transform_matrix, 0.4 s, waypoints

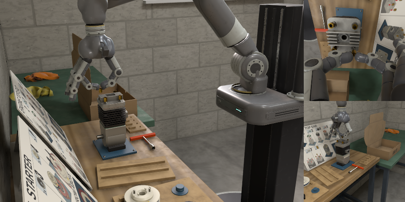R 673 23 1058, 0 0 -100, 100 0 0, 3, tips 0 -15 158, 30 95 177, 0 11 160, -30 98 176. Base. Camera 898 1036 1364, -35 -88 -33, -92 38 -2
matrix: -0.002 1.000 -0.001 0.673 1.000 0.002 -0.002 0.023 -0.002 -0.001 -1.000 1.058; gripper: 0.003; thumb: 0.000 -0.015 0.158; index: 0.030 0.095 0.177; middle: 0.000 0.011 0.160; ring: -0.030 0.098 0.176
base: 0.000 0.000 0.000

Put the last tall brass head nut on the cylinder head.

matrix: -0.007 1.000 0.002 0.673 1.000 0.007 -0.002 0.024 -0.002 0.002 -1.000 1.046; gripper: 0.000; thumb: 0.000 -0.011 0.156; index: 0.030 0.094 0.177; middle: 0.000 0.004 0.156
